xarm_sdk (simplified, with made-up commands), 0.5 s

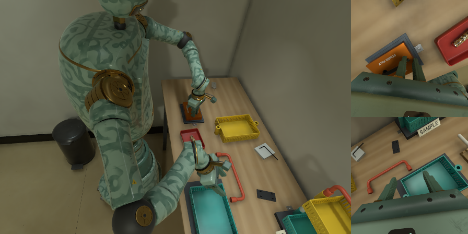R 434 -322 141, 63 -13 -77, -19 -98 1, 69. L 369 126 56, 0 -2 -100, -59 -81 1, 17. Base. Camera 209 -665 861, 5 68 -73, 100 0 7
right.set_servo_cartesian([434.4, -321.8, 141.1, 179.5, -39.7, -10.7])
right.set_gripper_position(533)
left.set_servo_cartesian([368.9, 126.0, 56.2, 179.3, -0.8, -35.9])
left.set_gripper_position(129)
base.move(0.0, 0.0, 0.0)

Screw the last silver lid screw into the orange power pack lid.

right.set_servo_cartesian([434.2, -321.7, 141.1, 179.5, -39.7, -10.7])
left.set_servo_cartesian([368.6, 125.7, 57.7, 179.2, -0.1, 32.9])
